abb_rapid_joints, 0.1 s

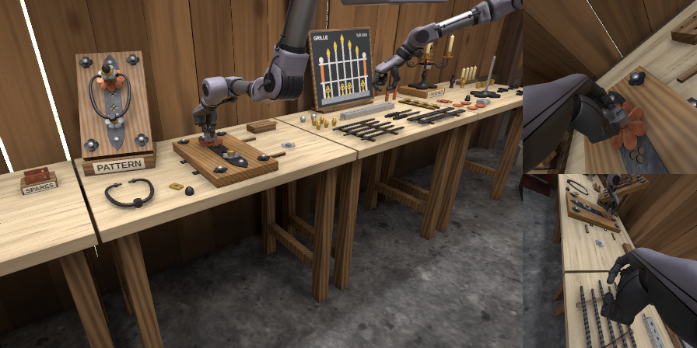R joints -56 63 138 40 -32 -12, 230 -300 1033, 0 0 -100, 62 78 0, 7, tips 15 31 109, 22 61 110, 5 44 74, -11 40 66, -27 37 60. L joints 6 8 79 9 -47 -2, 524 333 906, 4 1 -100, -100 0 -4, 21, tips 15 -28 124, 22 -64 125, 5 -63 125, -12 -42 56, -28 -40 51. Torso joints 663. Base. Camera -668 814 1323, 78 -46 -43, -52 -85 -3
T_ROB_R: MoveAbsJ [-55.9,62.9,137.6,39.9,-31.6,-11.6], vmax, fine, tool0;
T_ROB_R: g_MoveTo 6.8;
T_ROB_R: Set_thumb [15.5,30.7,108.6];
T_ROB_R: Set_index [22.2,61.5,109.5];
T_ROB_R: Set_middle [5.0,43.6,74.4];
T_ROB_R: Set_ring [-11.3,40.0,66.2];
T_ROB_R: Set_little [-27.0,37.3,59.6];
T_ROB_L: MoveAbsJ [6.4,8.2,79.2,8.9,-46.6,-2.1], vmax, fine, tool0;
T_ROB_L: g_MoveTo 20.7;
T_ROB_L: Set_thumb [15.1,-27.8,124.0];
T_ROB_L: Set_index [21.9,-63.5,125.3];
T_ROB_L: Set_middle [5.0,-63.4,125.5];
T_ROB_L: Set_ring [-11.7,-42.3,55.6];
T_ROB_L: Set_little [-27.6,-39.6,51.1];
Set_torso [663.3];
Set_base [0.0,0.0,0.0];

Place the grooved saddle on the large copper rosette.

T_ROB_R: MoveAbsJ [-55.7,62.6,137.6,40.1,-31.9,-11.9], vmax, fine, tool0;
T_ROB_R: g_MoveTo 6.3;
T_ROB_R: Set_thumb [15.5,31.3,108.4];
T_ROB_R: Set_index [22.2,61.3,109.4];
T_ROB_R: Set_middle [5.0,43.8,73.9];
T_ROB_R: Set_ring [-11.4,40.0,65.5];
T_ROB_R: Set_little [-27.2,37.9,58.9];
T_ROB_L: MoveAbsJ [6.6,8.2,78.1,9.0,-45.5,-2.4], vmax, fine, tool0;
T_ROB_L: g_MoveTo 5.7;
T_ROB_L: Set_thumb [17.1,-48.4,118.0];
T_ROB_L: Set_index [20.9,-52.6,121.9];
T_ROB_L: Set_middle [5.0,-53.9,121.8];
T_ROB_L: Set_ring [-11.6,-42.3,55.5];
T_ROB_L: Set_little [-27.4,-39.7,51.0];
